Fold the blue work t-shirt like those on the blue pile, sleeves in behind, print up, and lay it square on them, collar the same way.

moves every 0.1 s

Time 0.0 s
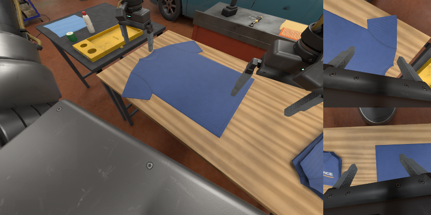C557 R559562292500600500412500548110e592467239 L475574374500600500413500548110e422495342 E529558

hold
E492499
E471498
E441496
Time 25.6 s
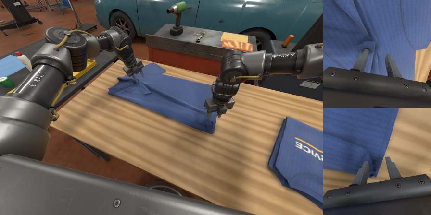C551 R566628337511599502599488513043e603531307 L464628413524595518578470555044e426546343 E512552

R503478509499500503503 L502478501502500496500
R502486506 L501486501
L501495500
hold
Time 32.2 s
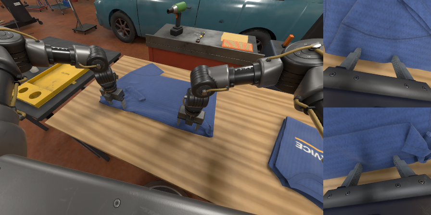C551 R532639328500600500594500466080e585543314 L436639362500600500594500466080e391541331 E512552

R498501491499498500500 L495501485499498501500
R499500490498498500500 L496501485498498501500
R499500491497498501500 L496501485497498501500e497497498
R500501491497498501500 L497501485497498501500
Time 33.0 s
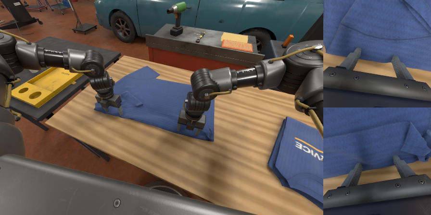C551 R532639320498600495596500471080e587544314 L434639350498600495596500471080e387540329 E512552

R503500490497498501500 L500501484497498501500
R503500490497498501500 L501501484497498501500
R503500490 L502501484497498501500
R504500491498499500500 L503500484497499500500
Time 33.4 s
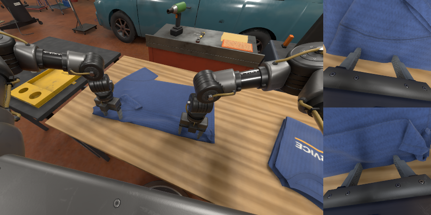C551 R533639316497600491596500473080e589544313 L434639343497600491597500474080e387541329 E512552

R505500490497498500500 L503500484497499500500
R505500490497498501500 L503501484497499501500
R505500490497499501500e507498498 L504501484497499501500
R506500490497499501500 L505500484497499501500
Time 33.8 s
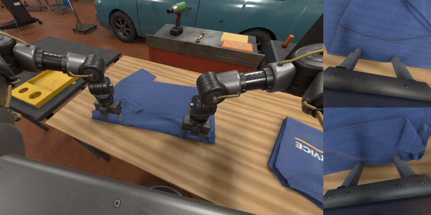C551 R535639312496599487597500476080e592544313 L435639337497599487597500475080e387541329 E512552

R507500491498499500500 L506500485497498501500
R507500491498499500500 L506501486
R507500490498499501500 L506501486497499500500e506497503
R507500490497499501500 L506500487497499500500e507497503
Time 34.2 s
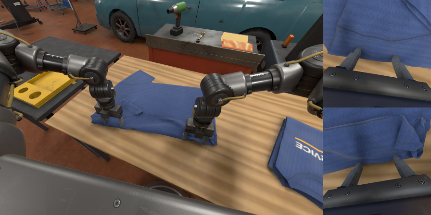C551 R538639308496599484597500477080e595544312 L438639331496599484597500478080e389541330 E512552

R508500491 L507500487498499501500e507501504
R507500491498499500500 L507501487498499501500
R507500491498499500500 L507501488497500500500
R508500491498499501500 L507501488497500500500
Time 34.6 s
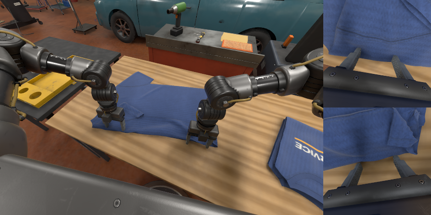C551 R541639304496598480598500479080e599545310 L441639326495598480598500479080e391542331 E512552

R508499492498499501500 L507500489498499500500
R507500492498499500500 L507500489498499500500
R507500492498500500500 L507501490498500500500
R507500492498500500500 L507501491498500501500
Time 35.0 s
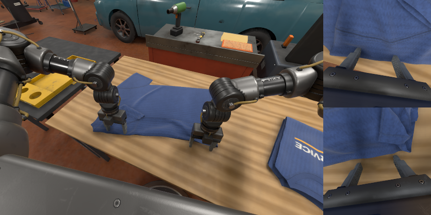C551 R544639300495597478598500480080e602545309 L444639321495597478598500480080e394542333 E512552

R507500493498499500500 L507500491
R507500494 L506501492498500500500
R506499494499500500500 L506501493
R505499495499500500500 L505501494499499500500
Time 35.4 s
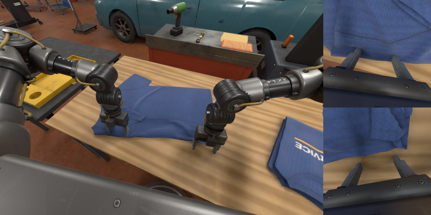C551 R547639297495597476598500480080e605545308 L446639318495597475598500480080e396543334 E512552

R503500497 L503501496
hold
hold
hold
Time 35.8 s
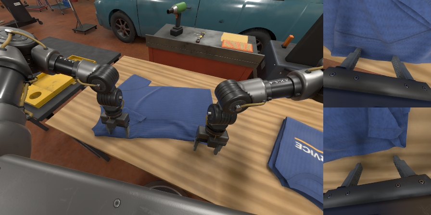C551 R548639297495597475598500480080e606546307 L447639317495597475598500481080e397543334 E512552

R498494502502500500490
R497489504504499500480
R496488505506499499500
R496489506506500499470
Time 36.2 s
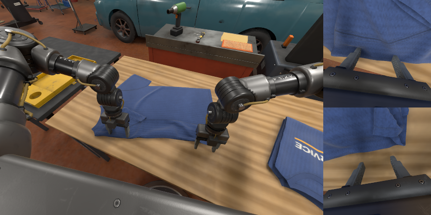C551 R547635298496598481598500481059e605542307 L447639317495597475598500481080e397543334 E512552

R495490507506500499500
R495492507505499499489
R496495508505499499500
R496497509506499499500
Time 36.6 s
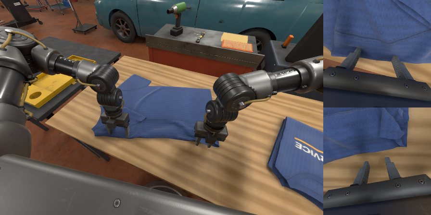C551 R545632302498599489598500482040e602539308 L447639317495597475598500481080e397543334 E512552

R495499510505499499500
R494500512504499499500
R494501515503499499500
R494502516503499499500
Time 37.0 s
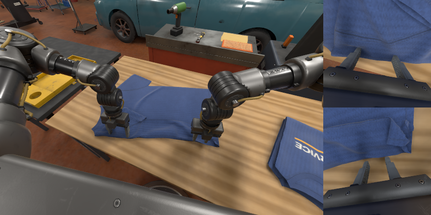C551 R542632307499600495599500484040e598538310 L447639317495597475598500481080e397543334 E512552

R495502516503499500500
R495502515503499500500e493498502
R496503511503499500500
R497503507503499499500
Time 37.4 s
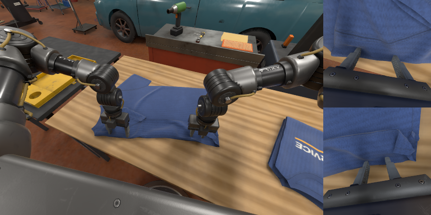C551 R540633313500600499599500485040e595537311 L447638317495597475598500481080e397543334 E512552

R498503504
R500503501
R500504500
R500505500
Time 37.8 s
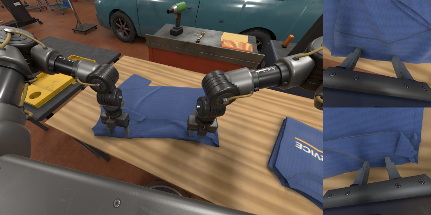C551 R540634314500600500599500486040e594538311 L447638317495597475598500481080e397543334 E512552

R500505500
R500506500
R500506500
R500507500
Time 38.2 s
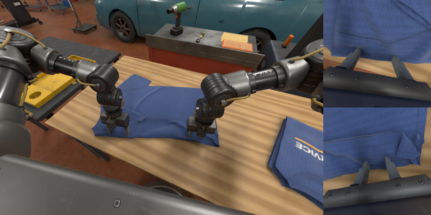C551 R540637314500600500599500485040e594540312 L447638317495597475598500481080e397543334 E512552

R500507500
R500507499
hold
R501502499
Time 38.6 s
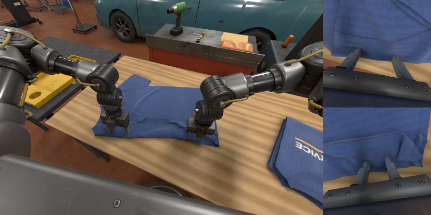C551 R540639314500600500599500486040e594542312 L447638317495597475598500481080e397543334 E512552

R503502497
R506501494
R507501492500501500500
R508501492
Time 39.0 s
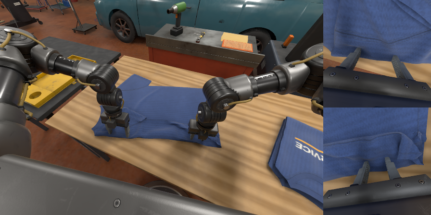C551 R542639311500600501599500485040e596543311 L447638317495597475598500481080e397543334 E512552

R508501492499501500500
R508501493499501500497
R508501493500501500496
R508501492500501499509
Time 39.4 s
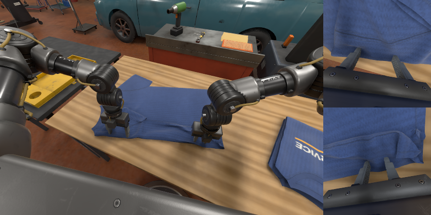C551 R545639308499600501599501483037e599543310 L447638317495597475598500481080e397543334 E512552

R507501492
R507501492499501500500
R508501492
R508501492
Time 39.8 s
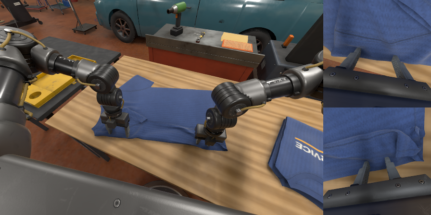C551 R548639305499600500598501482040e602543309 L447638317495597475598500481080e397543334 E512552

R508500493
R507500493500501499500
R507500493
R507500493500501500500
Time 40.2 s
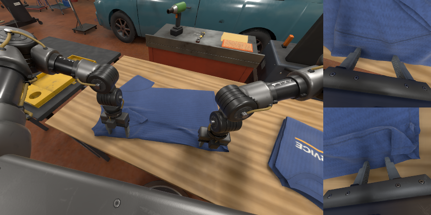C551 R551639302500600500598500481040e604543308 L447638317495597475598500481080e397543334 E512552

R507500493
R506501493500501500500
R504500496
hold
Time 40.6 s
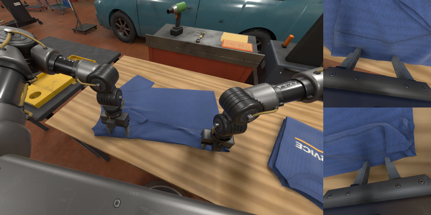C551 R553639300500600500598500480040e607543307 L447638317495597475598500481080e397543334 E512552

R500500500
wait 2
L497501500
L495501500
L493501500
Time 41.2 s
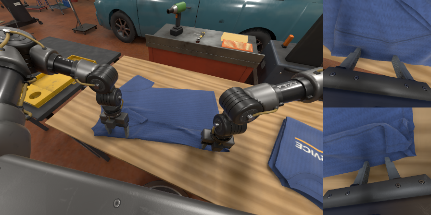C551 R553639300500600500598500480040e607543307 L446638317495597475598500480080e396543334 E512552

L492501501
L492501501
L493501501
L493501501
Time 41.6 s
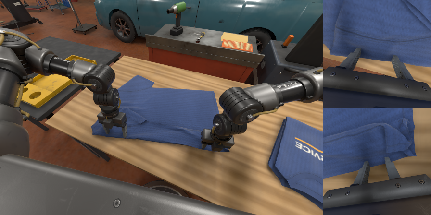C551 R553639300500600500598500480040e607543307 L444638317495597475598500480080e393543333 E512552

L493501501
L492501500
L493501500
L495501501
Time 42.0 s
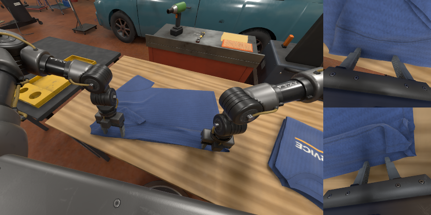C551 R553639300500600500598500480040e607543307 L441638317495597475598500480080e391543331 E512552

hold
hold
hold
R500495501e500491500 L499496501
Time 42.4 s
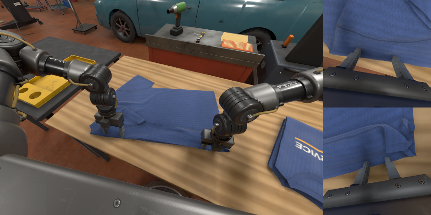C551 R553639300500600500598500480040e607543307 L441638317495597475598500480080e391543331 E512552

R501489501 L499490501
R500484501 L499485502
R500482501 L500482502
R500483502 L501482502
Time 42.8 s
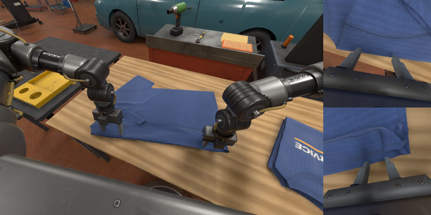C551 R553633301500600501598500480040e607538306 L441632318495597475598500481080e390539330 E512552

R501486503 L501485503500501500497
R502488505 L501489505502502499500e499488497
R502490508501499500500 L502491509504503498500
R503492511502499500500 L503492514506504497497
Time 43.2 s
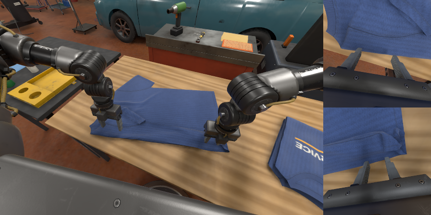C551 R554627303500600501598500481040e608532304 L442627321496598479597499477074e389534329 E512552

R505493516502499500500 L503492519506504497494
R506493520501499499500 L504493524506504497500
R506493524501499499500 L506494529507504497496
R507494528502499500500 L506494534507504498500
